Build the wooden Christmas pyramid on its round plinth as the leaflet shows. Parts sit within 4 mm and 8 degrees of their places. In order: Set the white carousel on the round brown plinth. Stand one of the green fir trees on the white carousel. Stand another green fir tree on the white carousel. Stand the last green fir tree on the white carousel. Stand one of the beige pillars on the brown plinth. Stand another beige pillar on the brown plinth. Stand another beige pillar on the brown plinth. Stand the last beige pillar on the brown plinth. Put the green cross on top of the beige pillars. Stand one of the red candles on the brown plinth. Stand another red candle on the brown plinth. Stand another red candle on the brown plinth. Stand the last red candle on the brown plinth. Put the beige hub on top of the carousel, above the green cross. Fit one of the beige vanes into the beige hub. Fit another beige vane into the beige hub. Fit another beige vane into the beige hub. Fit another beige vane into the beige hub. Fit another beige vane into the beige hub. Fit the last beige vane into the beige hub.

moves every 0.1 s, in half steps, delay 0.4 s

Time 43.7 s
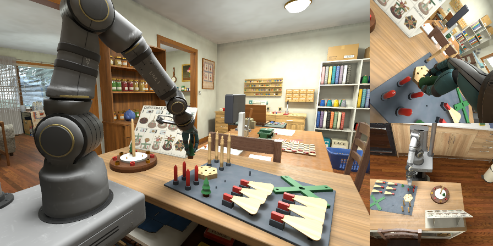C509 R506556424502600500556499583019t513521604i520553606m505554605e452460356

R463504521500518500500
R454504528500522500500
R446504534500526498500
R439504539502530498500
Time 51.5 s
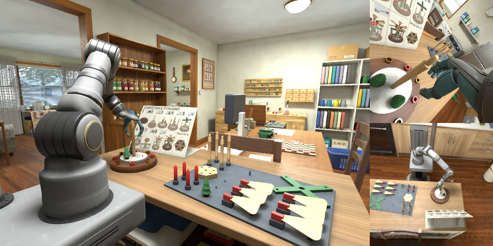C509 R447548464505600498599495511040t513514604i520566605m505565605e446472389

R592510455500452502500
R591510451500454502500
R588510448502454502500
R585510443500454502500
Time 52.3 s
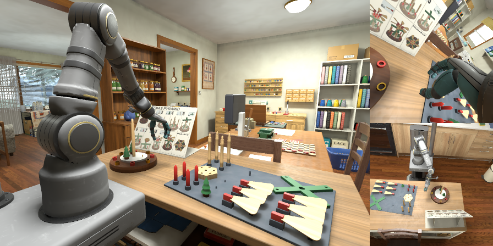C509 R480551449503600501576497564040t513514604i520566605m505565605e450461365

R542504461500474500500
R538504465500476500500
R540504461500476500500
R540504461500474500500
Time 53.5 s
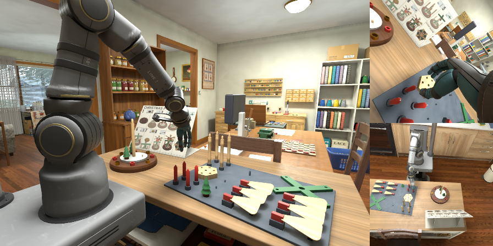C509 R506554423501600501528499596040t513514604i520566605m505565605e456460355

R553530409498466500500
R542534423498478500500
R529534447
R516528471
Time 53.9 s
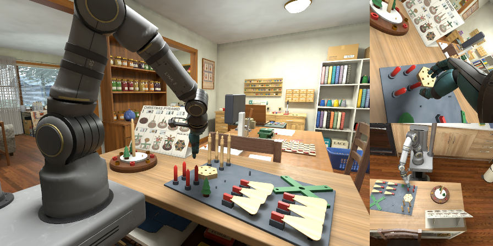C509 R514557410500600501504499600040t513514604i520566605m505565605e466463348

R507520487
R503514496500500500500
R500510500
hold
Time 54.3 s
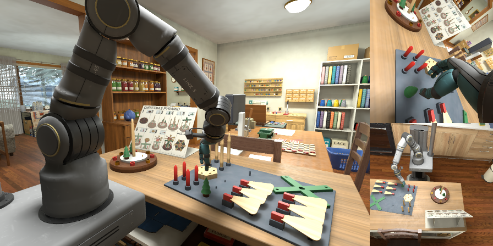C509 R521562398500600500491500600040t513514604i520566605m505565605e473466344

hold
hold
hold
hold
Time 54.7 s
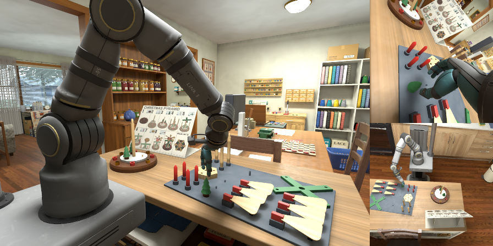C509 R521565397500600500491500600040t513514604i520566605m505565605e474467343

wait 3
R500512502498498500500
R497526504
R499546504
R500558502
R500560500
R500554500
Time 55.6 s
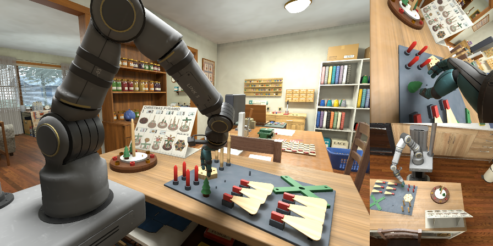C509 R521566397500600500490500600040t513514604i520566605m505565605e475468343

R500542500
R500532502
hold
R500508502
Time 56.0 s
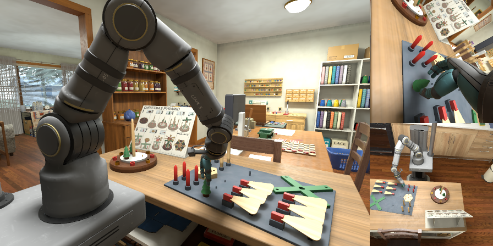C509 R521575397500600500490500600040t513514604i520566605m505565605e482472342

hold
Rt500503500i500498500m500497500
Rt500505500i500496500m500495500
Rt500505500i500496500m500495500
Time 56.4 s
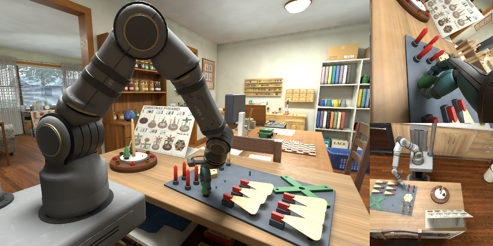C509 R521580397500600500490500600040t513514604i520566605m505565605e485475341

Rt500504500i500496500m500495500
Rt500504500i500496500m500495500
Ri500496500m500495500
Rt500504500i500496500m500495500
Rt500504500i500496500m500495500
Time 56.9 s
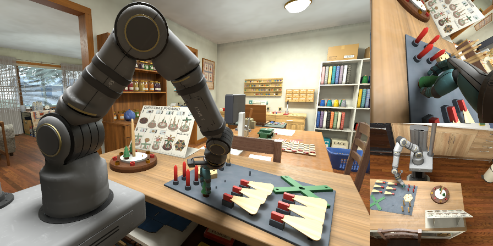C509 R521580397500600500490500600030t513518604i520562605m505560605e485475341

Rt500504500i500496500m500495500
Rt500499500i500496500m500499499
Ri500496500
Rt500502499i500501500m500497499
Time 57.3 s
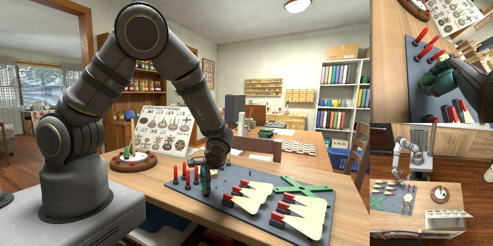C509 R521580397500600500490500600023t513521604i520558605m505555606e485475341

Rt500508499i500501500m500496499
hold
Rt500506499i500499500
hold
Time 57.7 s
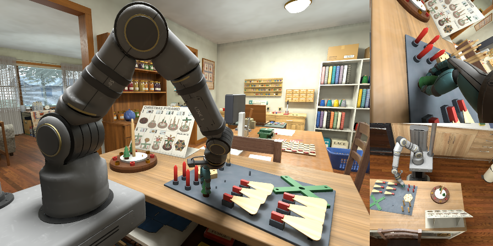C509 R521580397500600500490500600022t513520605i520554605m505554605e485475341

Rm500495499
Rm500495498
Rt500506499
Ri500498499
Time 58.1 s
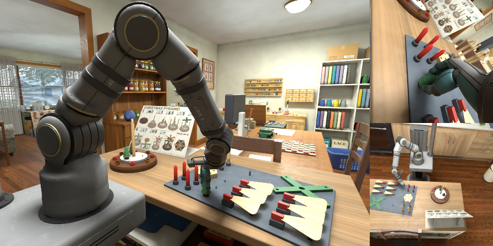C509 R521580397500600500490500600020t513522605i520555605m505555606e485475341

R500498500
R500486500
R500468500
R497440504
R492420511500498498500
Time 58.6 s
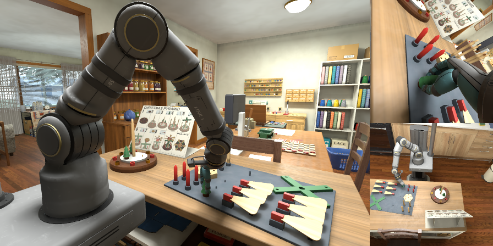C509 R521580397500600500490500600020t513522605i520555605m505554606e485475341

R476404528500494498500
R458402547500492498500
R435418569502488500500
R420442586502486500500
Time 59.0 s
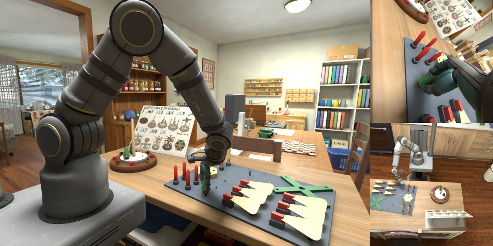C509 R521574398500600500490500600020t513522605i520555605m505554605e479470343

R410472596502484500500
R406492602502484500500
R404506603504484501500
R404510601504486501500
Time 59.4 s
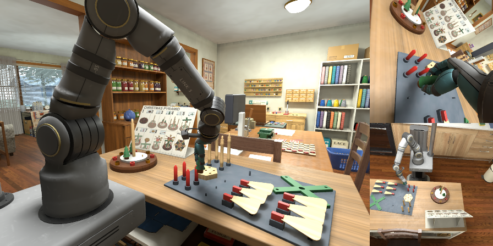C509 R513558406502600500485500599020t513522605i520555605m505554605e466463348

R404512601504486501500
R404512601502486500500
R404512603504484499500
R404512601504484499500
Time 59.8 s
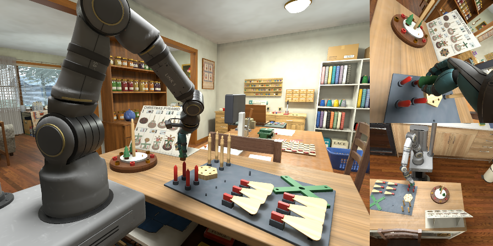C509 R495557425502600502475499597020t513522605i520555605m505554605e464462353

R404512601504486499500
R406512602504486501500
R406512602502486500500
R406512602502486500500
